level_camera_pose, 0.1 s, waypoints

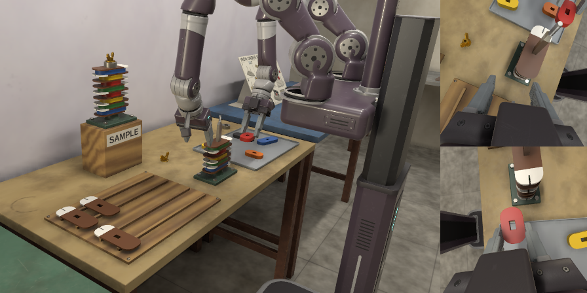R 136 440 1326, -23 87 -43, -88 1 48, 41. L -38 413 1149, 17 85 51, 95 0 -32, 65. Base. Camera 1347, 2 35 94, 100 -7 0
R534610581477587457412501548041 L490603537517585551595500468065 B500500500

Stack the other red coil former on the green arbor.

R527593575478587455411501545031 L479607528504585553600500492065
